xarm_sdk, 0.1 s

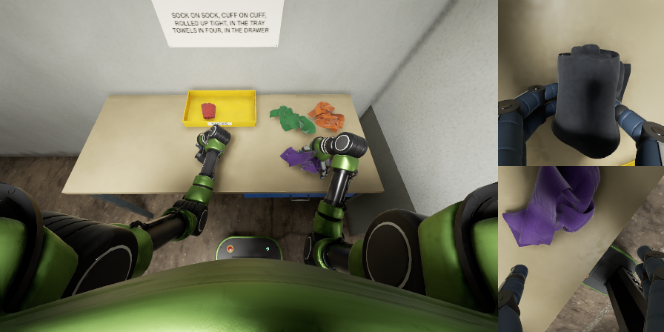R 466 -275 973, 0 0 -100, -79 -61 0, 126, tips 0 -75 145, 12 74 147, -12 74 146. L 592 216 848, 6 13 -99, 42 90 14, 48, tips 0 34 146, 12 -31 147, -12 -31 147. Base. Head 0 63. Camera 97 -1 1674, 45 0 -89, 0 -100 0
right.set_servo_cartesian([466.4, -274.9, 972.9, 179.9, 0.0, -52.5])
right.set_gripper_position(850)
right.move_thumb(0.0, -74.9, 145.3)
right.move_index(11.5, 74.3, 146.6)
right.move_middle(-11.5, 74.1, 146.5)
left.set_servo_cartesian([591.8, 216.3, 847.8, 171.9, 0.0, 155.0])
left.set_gripper_position(323)
left.move_thumb(0.0, 33.9, 146.0)
left.move_index(11.5, -31.1, 146.9)
left.move_middle(-11.5, -31.1, 146.9)
base.move(0.0, 0.0, 0.0)
head.move(0.0, 63.0)

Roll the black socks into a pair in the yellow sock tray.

right.set_servo_cartesian([466.4, -274.6, 973.0, 179.8, 0.0, -52.5])
right.move_thumb(0.0, -75.1, 145.7)
right.move_index(11.5, 74.2, 146.6)
right.move_middle(-11.5, 74.2, 146.4)
left.set_servo_cartesian([591.8, 216.3, 848.0, 171.3, -0.1, 155.0])
left.set_gripper_position(175)
left.move_thumb(0.0, 20.9, 146.1)
left.move_index(11.5, -19.1, 146.9)
left.move_middle(-11.5, -19.1, 146.9)
base.move(-0.2, 0.0, 0.0)
head.move(0.1, 63.0)
